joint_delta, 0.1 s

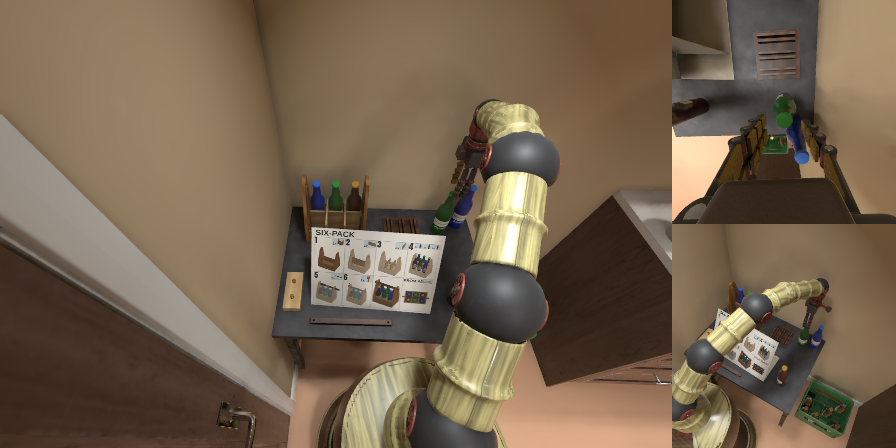R joints 30 43 18 54 0 65 -108, 696 -381 1026, -1 0 -100, 98 -20 -1, 56. Torso joints 280. Base. Camera 54 173 1764, 60 -11 -80, -18 -98 0

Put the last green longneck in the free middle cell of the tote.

R501501506503502486499500 B500500500
